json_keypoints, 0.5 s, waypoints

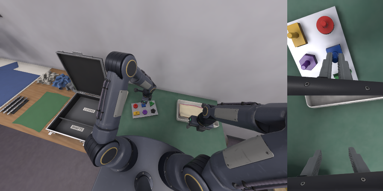R 303 -244 956, 0 0 -100, 0 -100 0, 54. L 464 122 876, 0 19 -98, 100 -1 0, 11. Base. Head 14 54. Camera 43 17 1577, 56 14 -81, 24 -97 0
{"right": {"points": [303.5, -244.1, 1075.7, 303.5, -207.1, 955.7, 303.3, -280.7, 955.6]}, "left": {"points": [463.3, 98.5, 993.2, 479.1, 121.7, 875.5, 448.2, 121.9, 875.5]}, "base": [0.0, 0.0, 0.000], "head": [0.243, 0.948]}

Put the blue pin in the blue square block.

{"right": {"points": [303.4, -244.1, 1075.7, 303.4, -207.2, 955.7, 303.2, -280.8, 955.7]}, "left": {"points": [463.1, 98.8, 982.8, 473.4, 122.0, 865.1, 453.4, 122.1, 865.1]}, "base": [-0.1, 0.0, 0.000], "head": [0.244, 0.946]}
